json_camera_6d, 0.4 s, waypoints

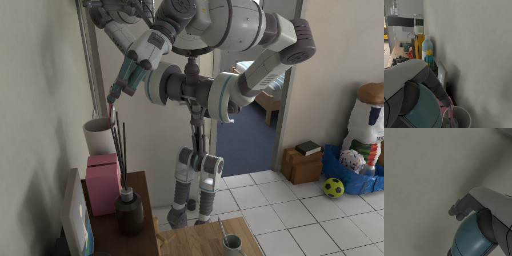R -294 -449 1006, 10 37 -92, -99 2 -10, 119, tips 21 -14 152, 30 130 154, 6 130 155. L -170 -77 637, -60 78 18, -19 -36 91, 11, tips 21 -35 153, 23 -80 155, 8 -55 93. Camera 997, 0 -88 -47
{"right": {"position": [-0.294, -0.449, 1.006], "rotation": [0.016, -0.928, -0.371, -0.994, 0.024, -0.103], "gripper": 0.119, "thumb": [0.021, -0.014, 0.152], "index": [0.030, 0.130, 0.154], "middle": [0.006, 0.130, 0.155]}, "left": {"position": [-0.170, -0.077, 0.637], "rotation": [-0.781, -0.511, -0.360, -0.188, -0.358, 0.915], "gripper": 0.011, "thumb": [0.021, -0.035, 0.153], "index": [0.023, -0.080, 0.155], "middle": [0.008, -0.055, 0.093]}}

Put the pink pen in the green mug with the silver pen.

{"right": {"position": [-0.294, -0.448, 1.006], "rotation": [0.016, -0.928, -0.372, -0.994, 0.024, -0.103], "gripper": 0.119, "thumb": [0.021, -0.014, 0.152], "index": [0.030, 0.130, 0.154], "middle": [0.006, 0.130, 0.155]}, "left": {"position": [-0.171, -0.076, 0.636], "rotation": [-0.781, -0.510, -0.361, -0.188, -0.358, 0.914], "gripper": 0.011, "thumb": [0.021, -0.036, 0.153], "index": [0.023, -0.080, 0.155], "middle": [0.008, -0.055, 0.093]}}
